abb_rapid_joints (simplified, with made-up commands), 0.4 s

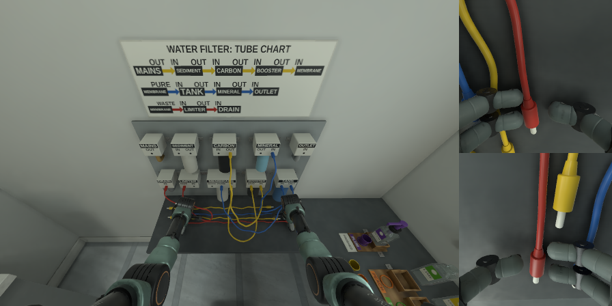R joints 22 4 51 -9 -69 -5, 532 -325 7, 7 -21 -98, 99 11 5, 22, tips 0 -20 130, 12 19 131, -12 19 130. L joints 20 -4 54 -18 -71 1, 517 248 2, 7 21 -97, -99 11 -4, 22, tips 0 20 129, 12 -19 130, -12 -19 130. Torso joints 891. Base. Head 0 41. Camera 138 0 861, 75 0 -66, 0 -100 0
T_ROB_R: MoveAbsJ [22.5,4.1,50.5,-8.7,-68.7,-4.7], v10, fine, tool0;
T_ROB_R: g_MoveTo 21.8;
T_ROB_R: Set_thumb [0.0,-19.8,129.6];
T_ROB_R: Set_index [11.5,18.7,130.7];
T_ROB_R: Set_middle [-11.5,19.5,130.4];
T_ROB_L: MoveAbsJ [19.6,-4.4,53.9,-17.6,-70.6,0.6], v10, fine, tool0;
T_ROB_L: g_MoveTo 22.4;
T_ROB_L: Set_thumb [0.0,20.5,129.4];
T_ROB_L: Set_index [11.5,-19.4,130.4];
T_ROB_L: Set_middle [-11.5,-18.8,130.3];
Set_torso [891.3];
Set_base [0.0,0.0,0.0];
Set_head [0.0,40.9];

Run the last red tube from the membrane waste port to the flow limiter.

T_ROB_R: MoveAbsJ [22.8,3.9,48.7,-9.1,-67.3,-4.3], v20, fine, tool0;
T_ROB_R: g_MoveTo 22.1;
T_ROB_R: Set_thumb [0.0,-20.0,129.6];
T_ROB_R: Set_index [11.5,19.4,130.9];
T_ROB_R: Set_middle [-11.5,19.3,130.4];
T_ROB_L: MoveAbsJ [17.8,-4.7,55.7,-18.3,-70.8,0.7], v30, fine, tool0;
T_ROB_L: g_MoveTo 22.3;
T_ROB_L: Set_thumb [0.0,20.4,129.4];
T_ROB_L: Set_index [11.5,-19.5,130.8];
T_ROB_L: Set_middle [-11.5,-19.4,130.3];
Set_base [0.0,0.1,0.0];
Set_head [0.1,41.0];
